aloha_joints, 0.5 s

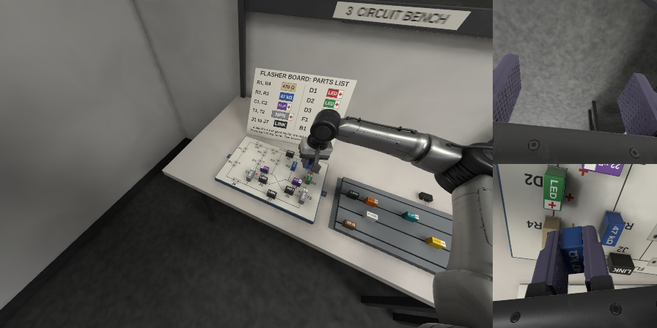R joints 88 69 -92 106 89 -87 68, 479 -406 73, -1 0 -100, 52 86 -1, 17. L joints 116 62 -101 86 101 -103 64, 526 452 264, 0 0 -100, 64 -77 0, 94. Torso joints 233. Base. Head -25 52. Camera 228 -32 556, 56 -26 -79, -42 -91 0
[2.026, 1.083, -1.754, 1.495, 1.763, -1.804, 1.110, 1.00, 1.540, 1.210, -1.603, 1.849, 1.547, -1.525, 1.184, 0.18, 0.233, 0.000, 0.000, 0.000, -0.435, 0.905]

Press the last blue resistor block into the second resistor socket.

[2.030, 1.082, -1.752, 1.494, 1.766, -1.809, 1.111, 1.00, 1.524, 0.912, -1.630, 1.552, 1.539, -1.480, 1.542, 0.00, 0.230, 0.000, 0.000, 0.000, -0.435, 0.906]
